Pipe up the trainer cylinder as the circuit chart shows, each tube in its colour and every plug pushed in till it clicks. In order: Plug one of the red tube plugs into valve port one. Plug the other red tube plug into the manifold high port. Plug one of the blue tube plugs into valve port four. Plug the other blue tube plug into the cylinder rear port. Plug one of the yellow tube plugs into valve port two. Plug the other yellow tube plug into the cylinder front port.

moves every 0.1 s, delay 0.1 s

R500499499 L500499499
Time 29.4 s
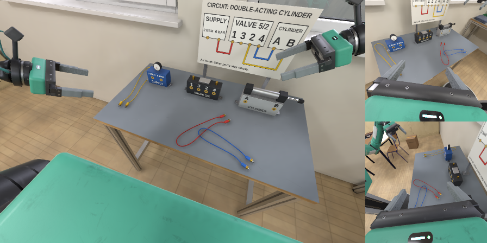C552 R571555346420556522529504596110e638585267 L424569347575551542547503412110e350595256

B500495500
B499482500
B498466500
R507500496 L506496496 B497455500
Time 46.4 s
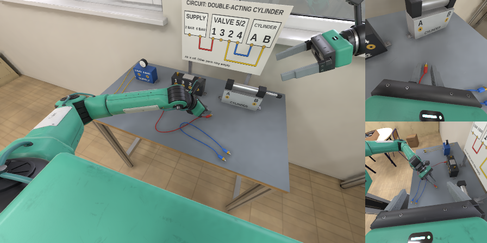C552 R570556346420556522529504595110e637585267 L531628369566567532544500410025e402595338

L501504500
L500501499
hold
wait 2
L503508500
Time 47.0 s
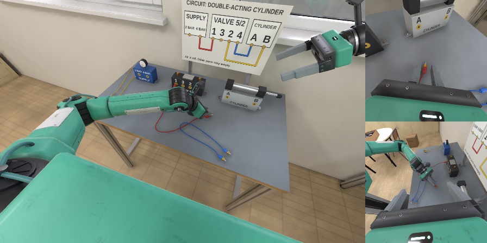C552 R570556346420556522529504595110e637585267 L531629369566568532544500410025e403596337

L506517501
L506520501
L503516501
L500511500
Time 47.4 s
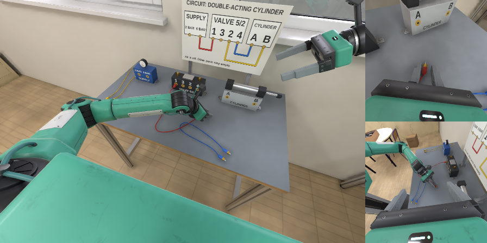C552 R570556346420556522529504595110e637585267 L533636370566568532543500410025e405599336

L499506499
hold
hold
L500499500501500500474
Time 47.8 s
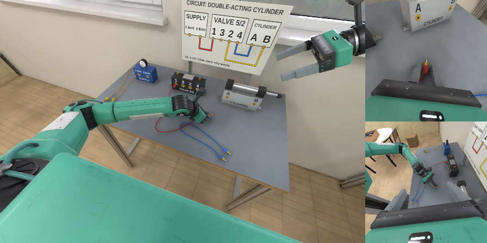C552 R570556346420556522529504595110e637585267 L533638370566568532544500410025e405600336

hold
L500499499500500500500
hold
hold
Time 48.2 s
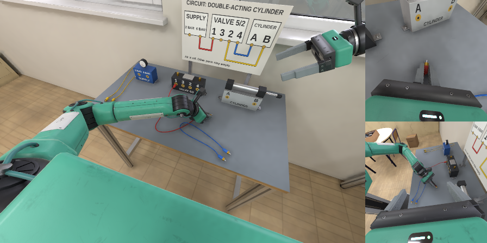C552 R570556346420556522529504595110e637585267 L533638370566568532544500410012e405600336

hold
L497487500500499500500
L492475503500498500500e494487505
L480468508500495500500e485480504
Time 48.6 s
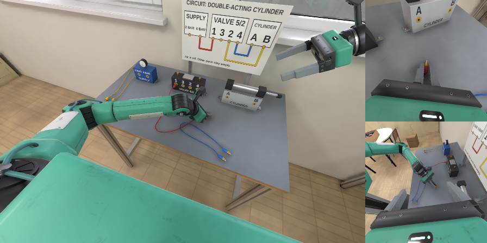C552 R570556346420556522529504595110e637585267 L532633370566567533545500411012e404598337

L468469513500493500500
L460472517500492500500
L455478520500491500500
L453484522500490500500
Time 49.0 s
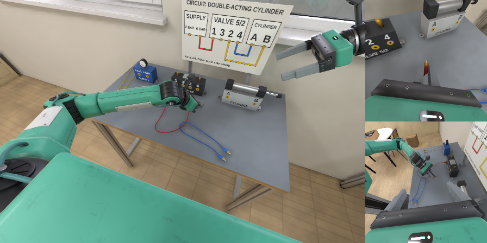C552 R570555346420556522529504596110e637585267 L517622377562568540555500416012e392590334

L452488523500490500500
L452491523500490500500e472483486
L451493524500490500500e473483485
L451496524500489501500e475487484
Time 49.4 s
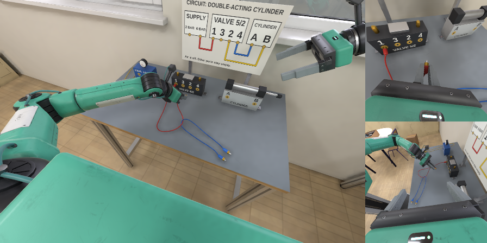C552 R570555346420556522529504596110e637585267 L499618386556567548565500424012e382585330

L451498524500489501500e477488484
L452499525501489500500e480488485
L453500527501489500500
L453501527500489500500
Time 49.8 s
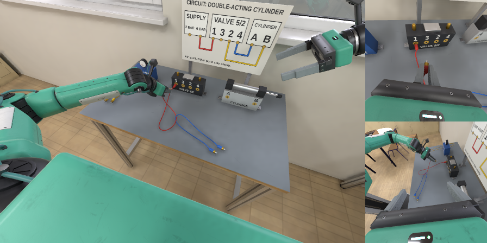C552 R570555346420556522529504595110e638585267 L476618399547567557577500437012e370578321

L453502527500489500500
L454504528500490501500
L456506530500490501500
L458507532501490500500
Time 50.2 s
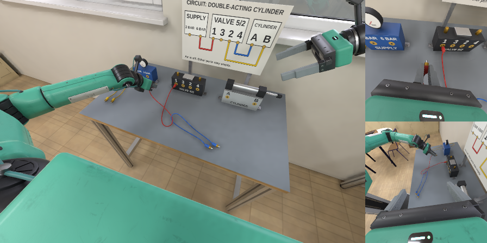C552 R571555346420556522529504595110e638585267 L457620411537568563586500449012e365576317

L460509533501491500500e500497501
L466510533500492500500e505500506
L474510532500493500500
L485511527500495500500
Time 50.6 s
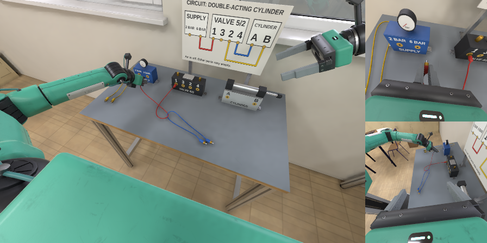C552 R571555346420556522529504595110e638585267 L443625425530568567591500459012e366576318

L493509522501497501500
L499506515501498501500
L502503509
L501501504
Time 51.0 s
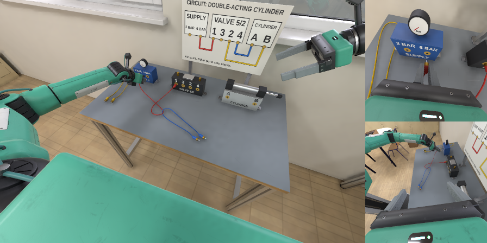C552 R570556346420556522529504595110e638585267 L441628433527568568593501462012e370579321

hold
hold
hold
hold
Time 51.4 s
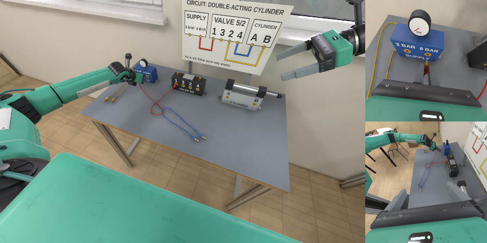C552 R570555346420556522529504595110e638585267 L441628433528568568593501462012e371579321

hold
L501498499
hold
hold
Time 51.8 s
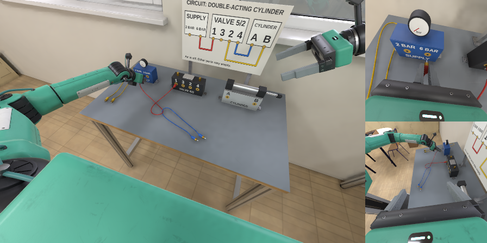C552 R570555346420556522529504595110e638585267 L441628433528568568593501462012e371579321

hold
L502498503
L504498506
L504498507
L503499506
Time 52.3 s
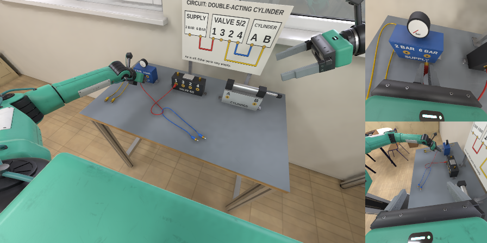C552 R570555346420556522529504595110e638585267 L442628435528568568593500462012e373580323

L503499507
L504499507
L504498508
L505498509
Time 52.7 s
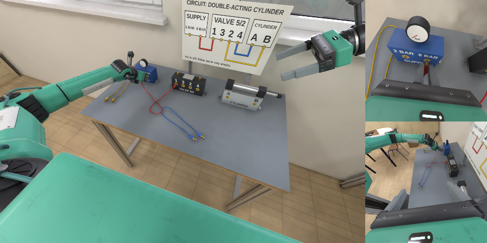C552 R570555346420556522529504596110e638585267 L443628438527568568593501462012e375581325

L505499509
L504499508
L503499505
L503498505
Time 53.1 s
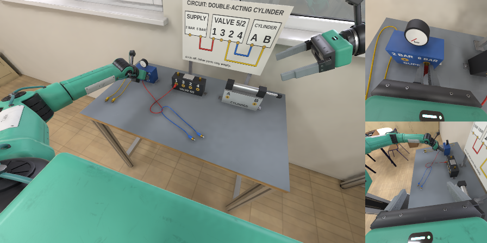C552 R571555346420556522529504596110e638585267 L444628440527568568593501462012e377581327

hold
hold
L502498503
L501498500
L501498499
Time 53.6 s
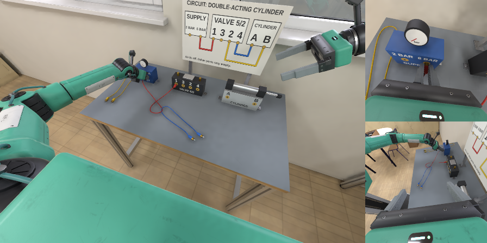C552 R571555346420556522529504595110e638585267 L444628440527569568593501462012e377581327

L501498498
L501498498
hold
hold
L501498498500500499514
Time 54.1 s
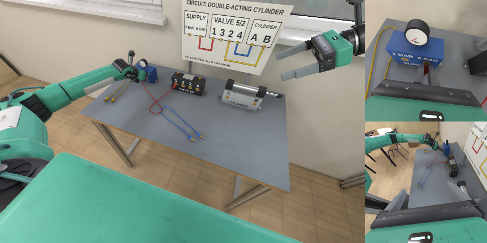C552 R570555346420556522529504595110e638585267 L444628439527568568593501462012e376581325

hold
hold
hold
hold
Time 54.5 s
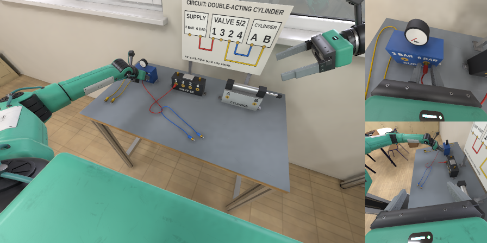C552 R570555346420556522529504595110e638585267 L444628439528568568593500462026e375581325

hold
L501490491500501500500
L504480480500504500500
L513473467500511501500
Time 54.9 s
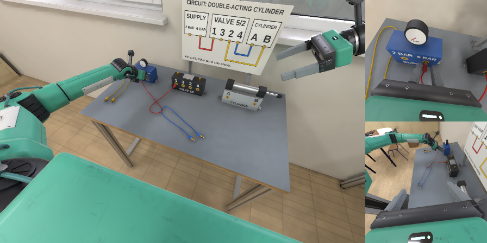C552 R570556346420556522529504595110e638585266 L444626437529568568592500461026e375580325

L522474457500517501500
L531479451499522500500
L536484449499525500500
L539488448499527500500
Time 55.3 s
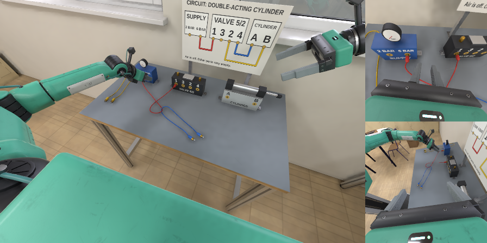C552 R570555346420556522529504596110e638585267 L456616417547568556577501436026e366574318

L541491448499528500500e498495499
L542493448499528500500e501498502
L542495448500529500500e505503505
L542498448499530500500e509507509
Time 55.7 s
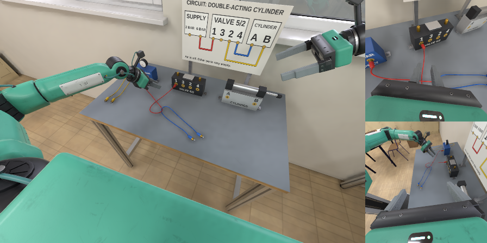C552 R570555346420556522529504596110e638585267 L470613399562569537551501414026e365572317

L542499448499530501500
L542501448500530501500
L542503448500530500500
L541505450499529500500
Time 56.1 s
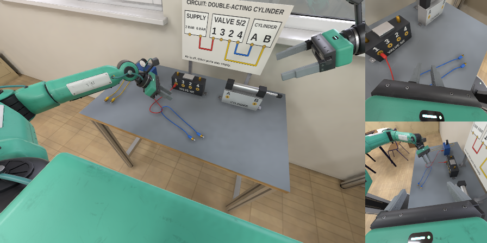C552 R570555346420556522529504596110e637585267 L489614375571570504505501400026e371577323

L540506450499528501500
L539509451500527501500
L538512453500526500500
L534516458500523500500e534516519
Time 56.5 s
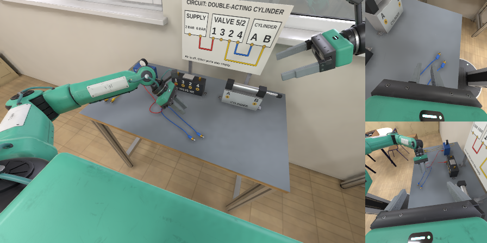C552 R570555346420556522529504595110e637584267 L506618355567571477467500406026e383584331

L529518465500519500500
L522518473500514501500
L516518480500510500500
L509514489500506500500
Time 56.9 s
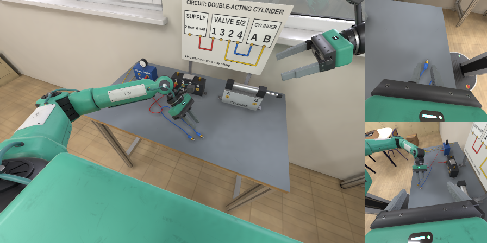C552 R570555346420556522529504595110e637585267 L516626343560571462446500416026e394590336

L505510495
L502505497
hold
hold
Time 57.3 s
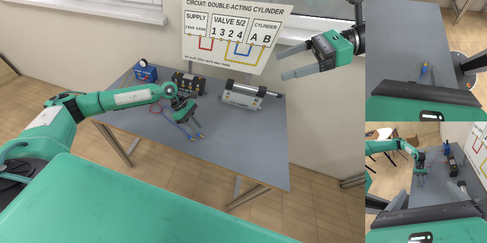C552 R570555346420556522529504596110e637585267 L517629342559571461445500417026e396591336

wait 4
L499499500
hold
hold
hold
L503508497500503500500
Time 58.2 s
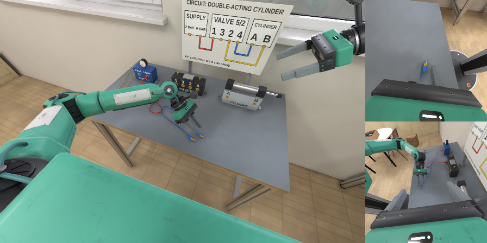C552 R570555346420556522529504595110e637585267 L517629342559571461445500417026e396591336

L505516496500506500500
L505519496500505500500
L503515498501503500500
L501511499
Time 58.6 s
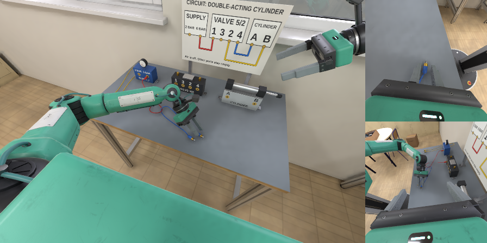C552 R570555346420556522529504595110e637585267 L519635341556571458440500420026e399595336

L500506499
hold
hold
L500499499500500500474
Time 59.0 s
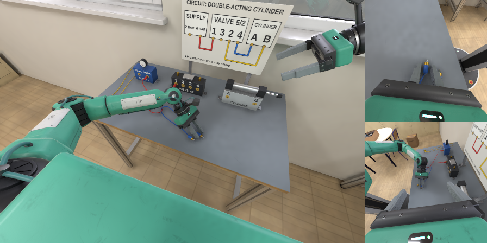C552 R570555346420556522529504596110e637585267 L519638341556571458439501421026e399596336

hold
hold
hold
hold
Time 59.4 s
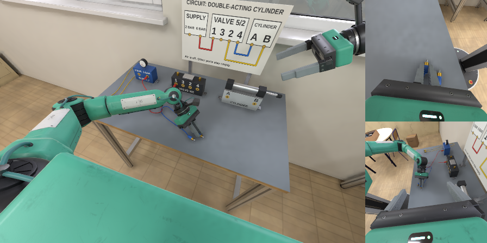C552 R570555346420556522529504595110e637585267 L519638341556571457439501421011e400596336

hold
L500488502500496500500
L500476505500490500500
L499470512500482500500
L498471519500475500500
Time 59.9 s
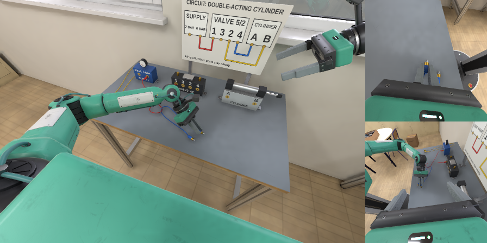C552 R570555346420556522529504596110e637585267 L519630343561571466451500413011e396592336

L498475526500472500500
L498480531500471500500
L497486534500470500500
L496490535501470500500
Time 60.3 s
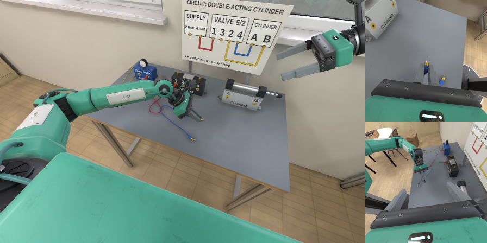C552 R570555346420556522529504595110e637585267 L518622356570571493490500400011e390587335

L496494535501470500500
L497496535500470500500
L497499535500470500500e507503503
L496501535501469500500
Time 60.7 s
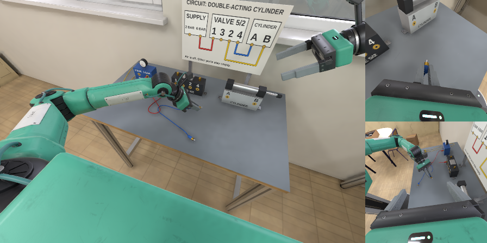C552 R570555346420556522529504595110e637585267 L517621371566571523532500405011e391587335

L496503535501469500500
L496505534500470500500
L497507534500470500500
L498508535500470501500
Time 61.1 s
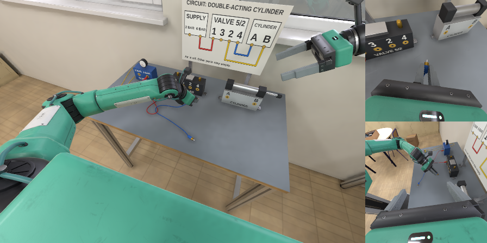C552 R570555346420556522529504595110e637585267 L515623386551571548569500428011e398593336

L499509532500473501500
L500509528500477501500
L501509522501481500500e526507507
L502507518501485500500e523505506
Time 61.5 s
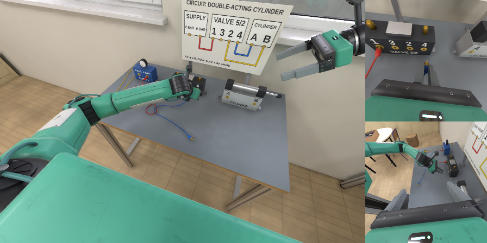C552 R570556346420556522529504595110e637585267 L515626398532571563589500455011e409598339

L502506513500492501500
L502504508
L501502503
hold
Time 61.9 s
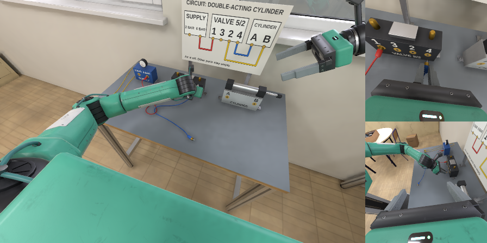C552 R570556346420556522529504595110e637585267 L516628403527571565592501462011e413599340

hold
L499499499
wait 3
L501499502501499500500
L502499504501498499500
L502499505
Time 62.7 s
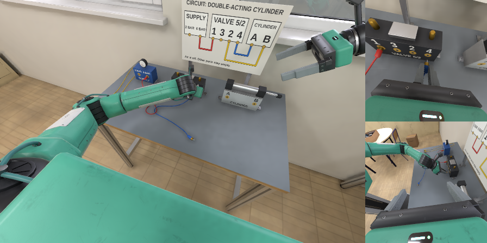C552 R570555346420556522529504595110e637585267 L517629403526571565593501462011e414599340

L502499506
L503499507
L503498507
L504498508
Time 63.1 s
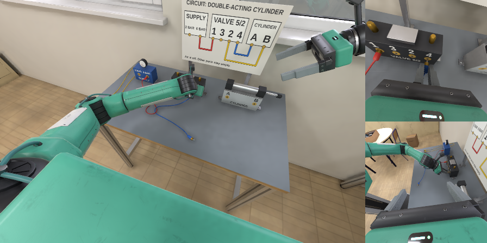C552 R570556346420556522529504595110e637585267 L518629406526571566593500463011e416599341

L504499510
L503499509
L503499509
hold
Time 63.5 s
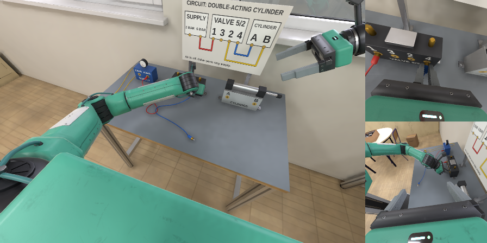C552 R570555346420556522529504596110e637585267 L519629409526571565593500463011e418598342

L502499506
hold
hold
L501499503
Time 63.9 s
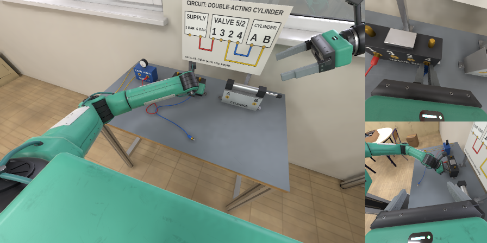C552 R571555346420556522529504596110e638585268 L519629409525572565593500463011e418598342

L500499501
L499499499
L499499498
hold
